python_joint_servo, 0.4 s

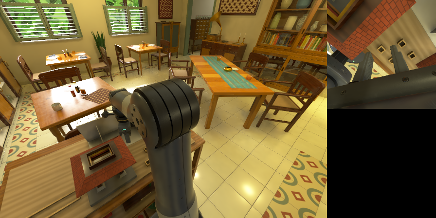R joints 3 19 89 1 72 -67, 463 -17 230, 0 1 -100, 90 -43 0, 36. Torso joints 498. Base. Camera 11 102 719, 65 -48 -59, -59 -80 0
arm.servo_j([0.047, 0.339, 1.546, 0.009, 1.256, -1.177])
arm.gripper.move(0.036)
torso.move(0.498)
base.move(0.000, 0.000, 0.000)

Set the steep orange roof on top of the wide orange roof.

arm.servo_j([0.232, 0.392, 1.507, 0.005, 1.243, -1.052])
